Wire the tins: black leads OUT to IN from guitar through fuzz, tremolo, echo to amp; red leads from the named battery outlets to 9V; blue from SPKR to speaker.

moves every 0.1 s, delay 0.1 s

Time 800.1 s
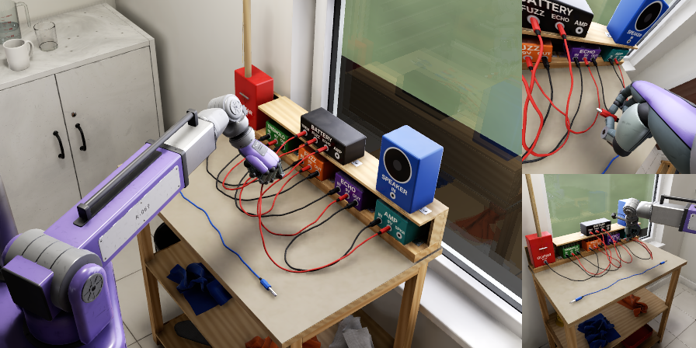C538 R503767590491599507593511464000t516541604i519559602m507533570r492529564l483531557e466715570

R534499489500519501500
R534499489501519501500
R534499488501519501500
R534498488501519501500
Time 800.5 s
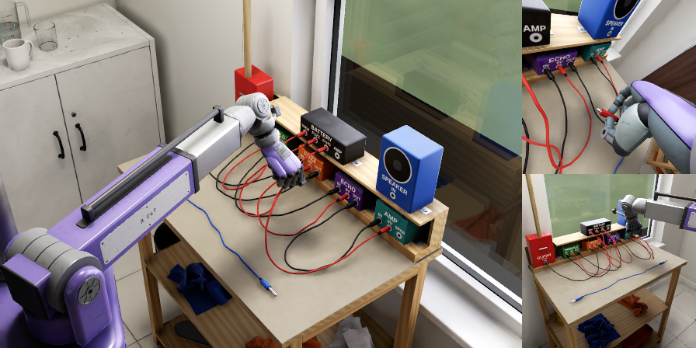C538 R517767585491599511579513440000t516541604i519559602m507533570r492529564l483531557e481714573

R532498489501518501500
R529499490500516501500
R524499491500512500500
R519498493500508500500
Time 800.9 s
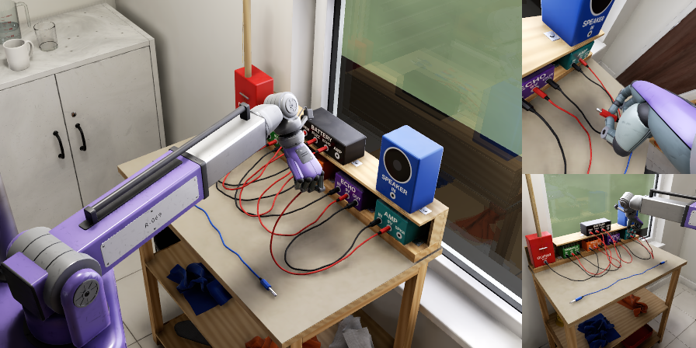C538 R530766582492599513562515423000t516541604i519559602m507533570r492529564l483531557e496713574

R510498495
hold
hold
hold
hold
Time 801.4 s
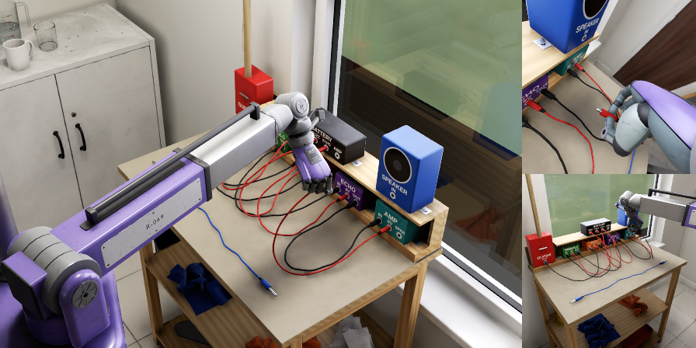C538 R534766580493599514558515420000t516541604i519559602m507533570r492529564l483531557e501713574

hold
R500499499 B502509500
B504523500
B507538500
B508545500
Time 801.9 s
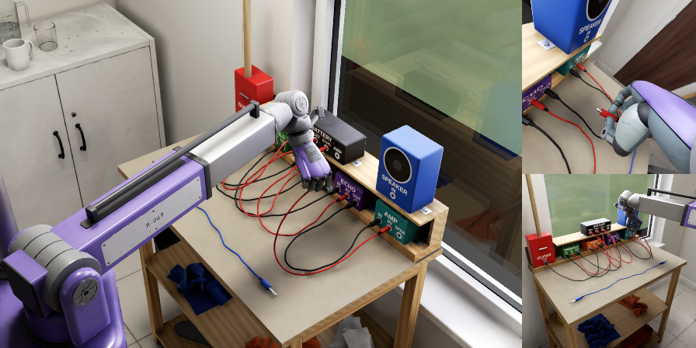C538 R533766584493599514558516420000t516541604i519559602m507533570r492529564l483531557e501713578

B507542500
B505530500
B502514500
R500497495501501500500
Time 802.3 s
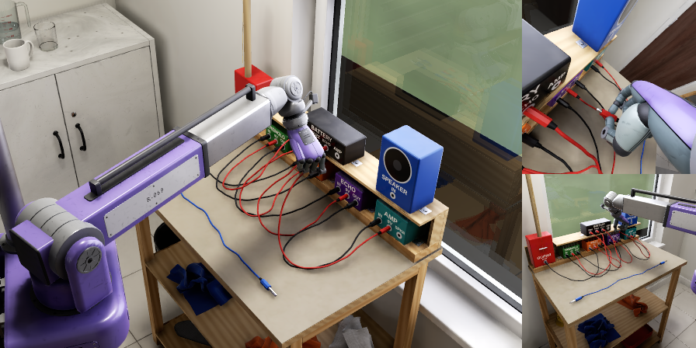C538 R531767602493599513558515420000t516541604i519559602m507533570r492529564l483531557e499713595

R499498497
hold
hold
hold
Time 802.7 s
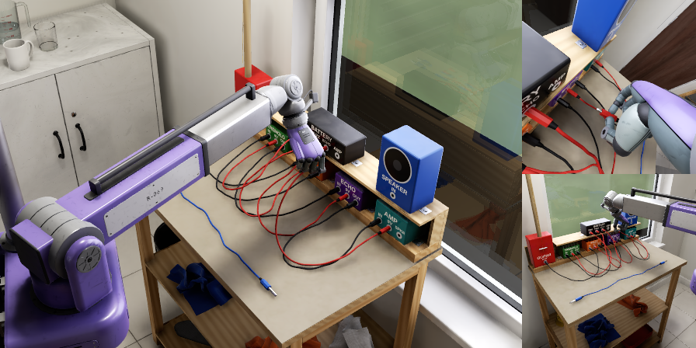C538 R531766602493599514558516420000t516541604i519559602m507533570r492529564l483531557e499713596

hold
hold
R504500503502502499500
R509502508504504499500
R513503511505505498500
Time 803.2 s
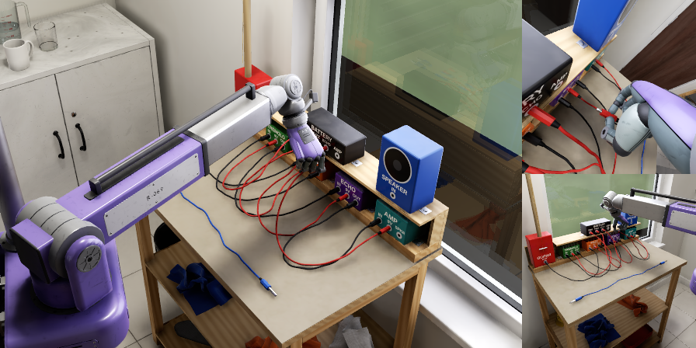C538 R531766603494599515557516419000t516541604i519559602m507533570r492529564l483531557e499713596

R515502512505505498500
R517501513504504498500
R517501513503503499500
R515501511502503499500
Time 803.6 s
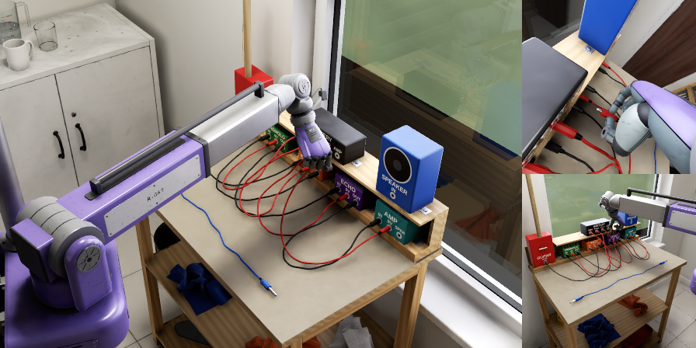C538 R538768609497598522552520417000t516541604i519559602m507533570r492529564l483531557e505714600

R512500509
R509499506
R506499503501500500500
R505499502
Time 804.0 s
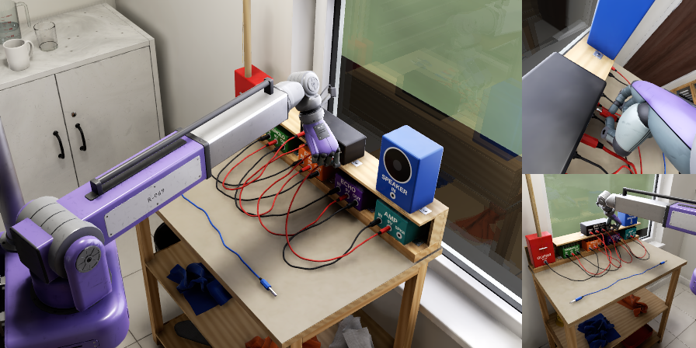C538 R543768613499597523550521416000t516541604i519559602m507533570r492529564l483531557e510715604

R504499502501500499500
R503498502
hold
hold
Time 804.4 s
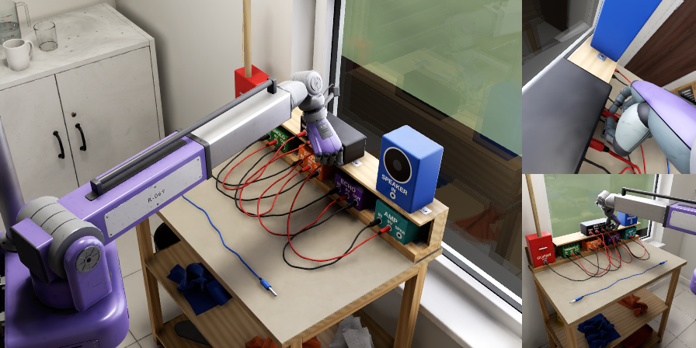C538 R545768614499597524550521416000t516541604i519559602m507533570r492529564l483531557e511715605

hold
R501498501500500499500
R503498502501501498500
R505498503501501498500
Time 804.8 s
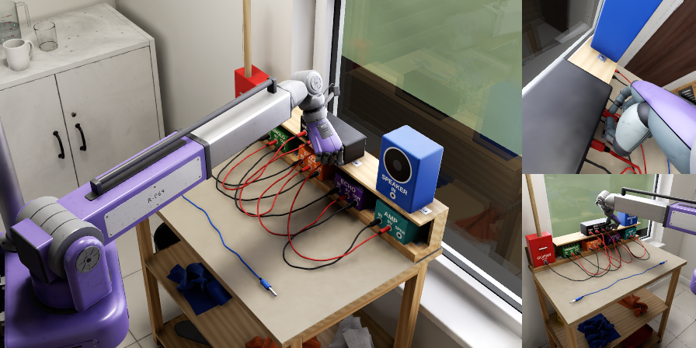C538 R545768615500597524550521416000t516541604i519559602m507533570r492529564l483531557e511715605

R506499504501500498500
R506499505
R506499505
R506499504
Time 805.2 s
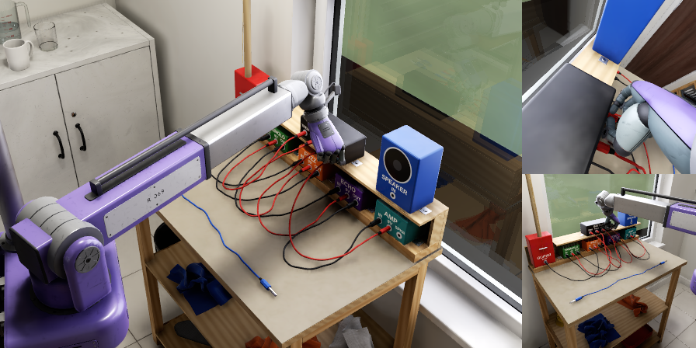C538 R547768616502597525549521416000t515541604i519559602m507533570r492529564l483531557e512715606

R506499504
hold
R505500504
hold
hold
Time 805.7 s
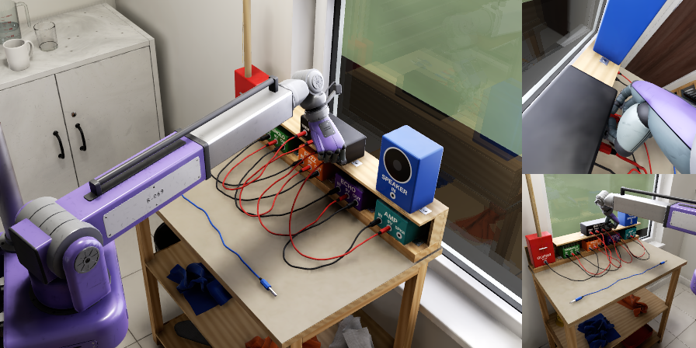C538 R547768616503597525549521416000t513541603i519559603m507533570r492529564l483531557e513715606

R504500503t506517487i503485490r500500499
R503500502t502506496i501494497
R502500501t500499500i500501500r499500500
R501500501r499500500
R499500500t501499500i500501500r500500499
R497499498r500500499
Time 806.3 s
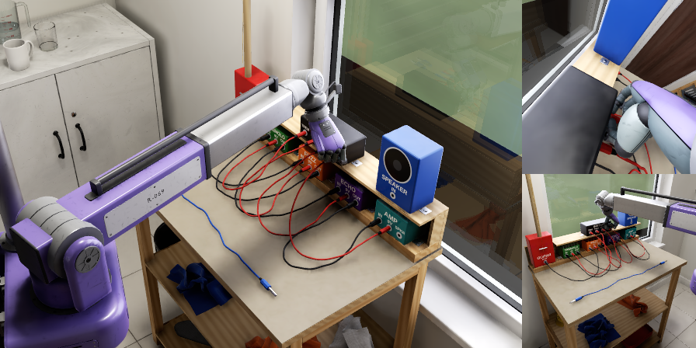C538 R548768616503597526550521416000t512540604i519561603m507533570r492529565l483531557e513715606

R495498496t500497501i499502500
R494496495t500496500i499503501
R493493494
R492490493t500499499
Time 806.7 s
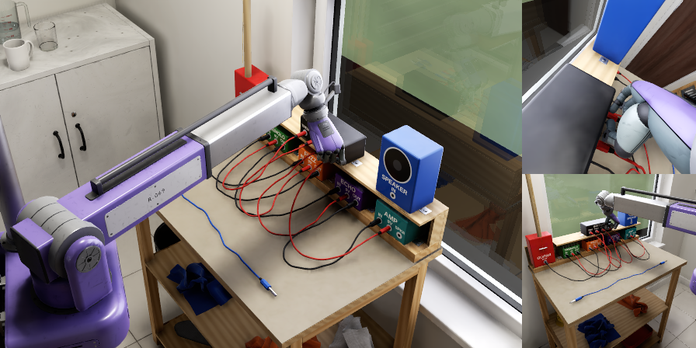C538 R546767616502597525550521416000t513537604i518564603m507533570r492529564l483531557e511714605

R488486490499502500500t502495501i500502501m500500505r500500503l500500505
R482483486499504500500t503494501m500501506r500501506
R475486480499508500500t504494501i500501501m500502509l500501510
R469492473498512501500t503497500m499503509l500501506
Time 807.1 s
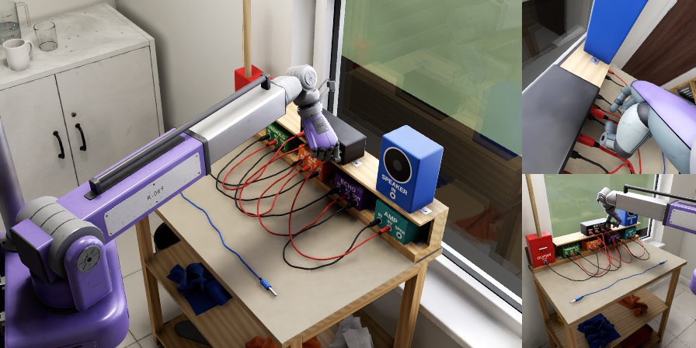C538 R542762612503597524548520415002t514532604i518566604m507533574r492529568l482531560e507710603

R468499465497516501500m499503508r499501503l500501503
R470503458497518501500m500501503r499501503l500501502
R472506454497519501500m500501503r499501503l500501503
R473507452497520502500r500501503
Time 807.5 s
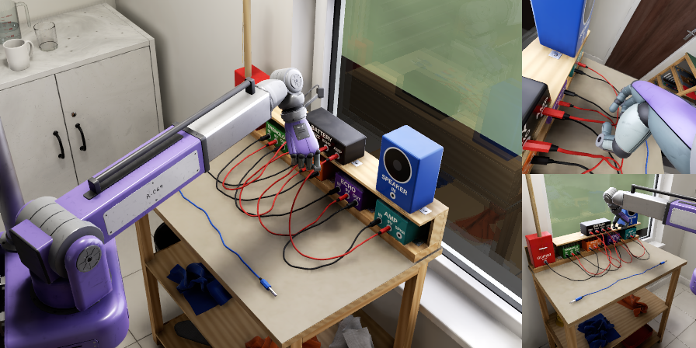C538 R530761599507598521529518406006t517530604i518566605m506536583r492530573l482532565e498710594

R474508451498520501500r500501503l500501502
R475509451500520500500m500500502l500501502
R475511453501520500500r500500502
R475515455501520500500m500500502
